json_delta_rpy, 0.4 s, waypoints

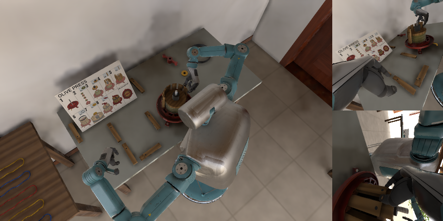R 335 -246 913, 26 60 -76, -90 43 3, 13, tips 15 28 124, 15 67 125, 6 45 63. L 460 321 947, -26 -22 -94, -64 76 0, 19, tips 15 -23 125, 15 -70 126, 7 -43 74. Base. Camera 114 457 2107, 20 -39 -90, -88 -48 1

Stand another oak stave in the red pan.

{"right": {"position": {"x": -0.4, "y": -0.2, "z": -0.9}, "rotation": {"roll": -0.1, "pitch": -0.1, "yaw": 0.0}, "grip": 0.18, "thumb": {"thumb_x": -0.2, "thumb_y": -3.1, "thumb_z": 0.2}, "index": {"index_x": -0.2, "index_y": 3.4, "index_z": 0.3}, "middle": {"middle_x": 0.0, "middle_y": 0.1, "middle_z": 0.1}}, "left": {"grip": 0.20, "thumb": {"thumb_x": 0.1, "thumb_y": 0.2, "thumb_z": 0.0}, "index": {"index_x": -0.1, "index_y": 0.7, "index_z": 0.0}, "middle": {"middle_x": 0.0, "middle_y": -0.4, "middle_z": -0.5}}, "base": {"forward": 0.2, "left": 0.6, "turn_left": 0.0}}
